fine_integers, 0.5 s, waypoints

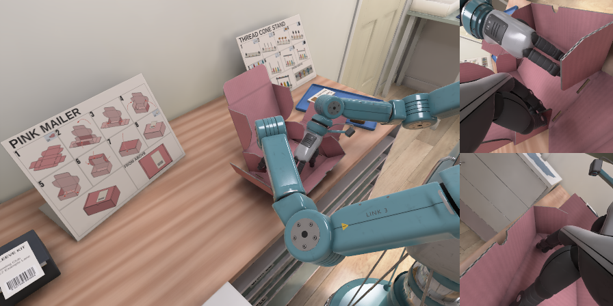R 453 42 16, 1 1 -100, 4 100 1, 96, tips 15 -13 123, 21 104 125, 4 107 125. L 544 129 53, 36 17 -92, -5 99 16, 0, tips 14 -39 124, 22 -51 125, 5 -50 123. Base. Camera 157 703 698, 51 -56 -65, -74 -67 0
45298,4178,1584,699,31299,230,9600,1532,-1282,12282,2085,10431,12469,405,10725,12523,54371,12935,5295,-274,27622,2366,0,1437,-3899,12402,2199,-5147,12490,486,-5045,12282,0,0,0

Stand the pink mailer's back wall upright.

45267,3886,500,788,31421,-505,9588,1541,-1218,12346,2092,10596,12449,286,10328,12725,52632,13112,2183,-259,27863,2441,0,2043,-6709,11098,1936,-3516,11690,474,-4536,12274,14,1,-1
